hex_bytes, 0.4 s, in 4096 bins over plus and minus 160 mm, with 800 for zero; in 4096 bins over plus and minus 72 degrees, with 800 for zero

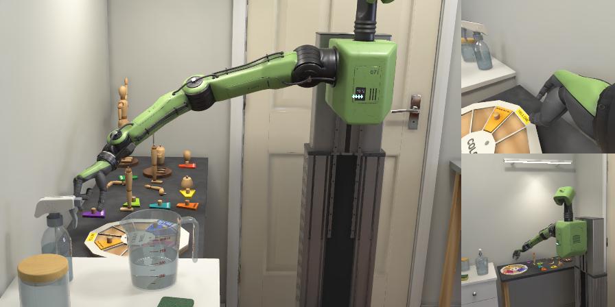R -375 563 1480, 12 85 -51, -85 -18 -49, 21, tips 15 21 124, 15 72 126, 6 43 74, -10 40 66. Base. Camera 651, 1 26 97, 100 -2 0

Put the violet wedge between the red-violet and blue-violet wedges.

43657660F8E383B8D1C6A800800800800800800800800800800800800800800800
